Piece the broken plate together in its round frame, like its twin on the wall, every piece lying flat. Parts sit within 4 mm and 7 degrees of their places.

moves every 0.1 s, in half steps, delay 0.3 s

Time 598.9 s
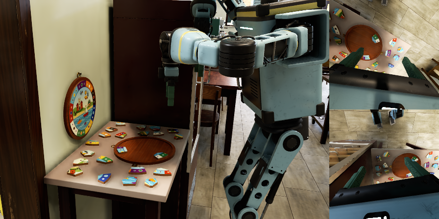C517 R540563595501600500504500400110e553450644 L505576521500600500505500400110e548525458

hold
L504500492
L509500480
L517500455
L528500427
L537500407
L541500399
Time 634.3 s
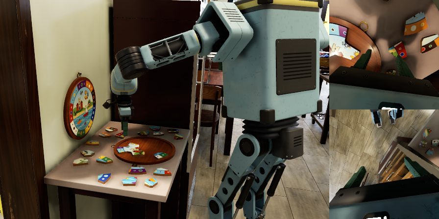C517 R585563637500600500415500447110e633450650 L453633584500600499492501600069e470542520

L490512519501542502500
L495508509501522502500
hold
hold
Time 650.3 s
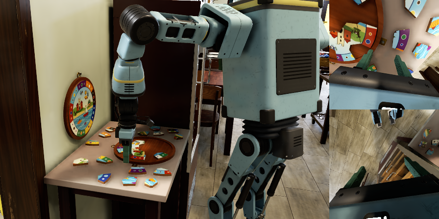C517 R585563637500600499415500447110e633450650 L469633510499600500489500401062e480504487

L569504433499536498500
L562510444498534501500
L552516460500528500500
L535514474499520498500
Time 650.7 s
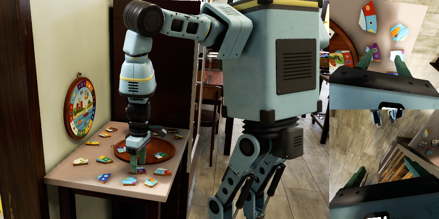C517 R585563637500600499415500447110e633450650 L480633495500600500463500407062e483502484

L517508486499510498500
L506504495500504500500
hold
hold
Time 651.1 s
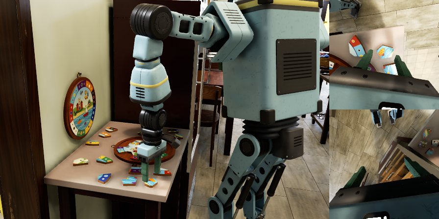C517 R585563637500600499415500447110e633450650 L492636485500600500444500417062e489505477

hold
hold
hold
hold
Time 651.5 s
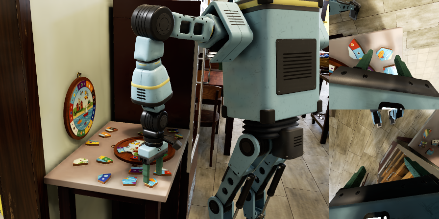C517 R585563637500600499415500447110e633450650 L492636485500600500443500418062e490505476

L500512500500498500500
L500522500
L497520500
L499512498
L500506500
L500504500500500500486
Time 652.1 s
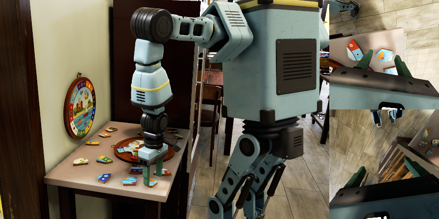C517 R585563637500600499415500447110e633450650 L492639484500600500444500417062e489508476

L500502500
hold
hold
L500498500
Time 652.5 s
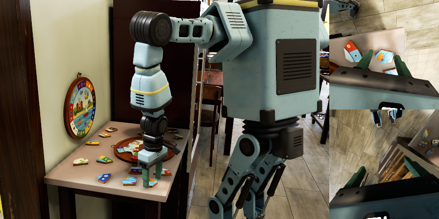C517 R585563637500600499415500447110e633450650 L492641484500600500444500417052e489509477

L500488500
L501478502
L509470514500506500500
L517468530500514500500
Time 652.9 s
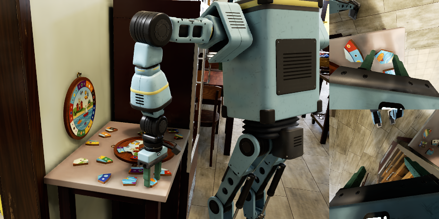C517 R585563637500600499415500447110e633450650 L492640484500600500444500417050e489508477

L526480556500526500500
L533494581500538500500
L529500595500542500500
L517500600500542500500
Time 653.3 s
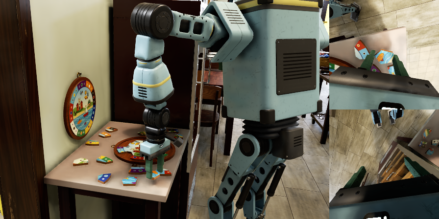C517 R585563637500600500415500447110e633450650 L496634491500600500435500424050e489503478

L503500601500542500500
L488500598500542500500
L472500598500542500500
L461500591500542500500
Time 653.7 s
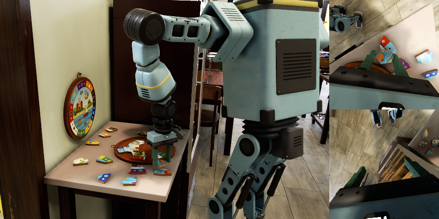C517 R585563637500600499415500447110e633450650 L500634513499600500414499449050e482510484

L457504577500538500500
L460508559500534500500
L472508539500522500500
L484506521501512502500
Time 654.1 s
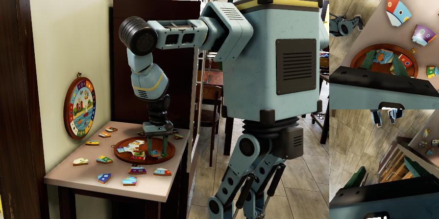C517 R585563637500600500415500447110e633450650 L492634533500600499403500478050e477517490

hold
hold
L499500498500500500500
hold
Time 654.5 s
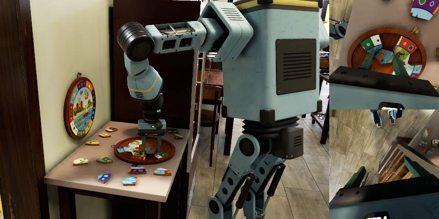C517 R585563637500600499415500447110e633450650 L488635539499600500401499489050e476520493

L500500500
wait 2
L500502500
L500506500
L500510500
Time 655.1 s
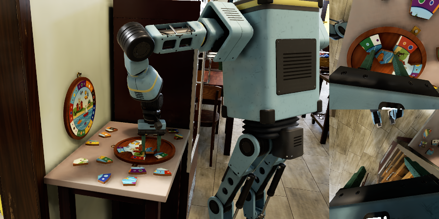C517 R585563637500600499415500447110e633450650 L488635539499600500401499489050e476520493

L500510500
L500508500
L499504496
hold
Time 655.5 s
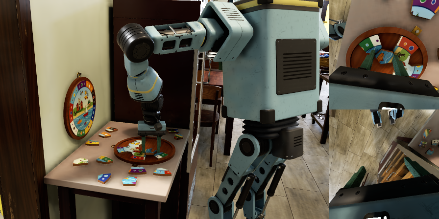C517 R585563637500600499415500447110e633450650 L488637538499600500401499489050e476521494

L500500497
hold
hold
hold
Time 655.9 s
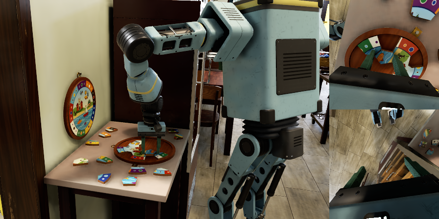C517 R585563637500600499415500447110e633450650 L488638538499600500401499489050e476521494

L500500500500500500506
hold
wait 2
L500494500
L500484500
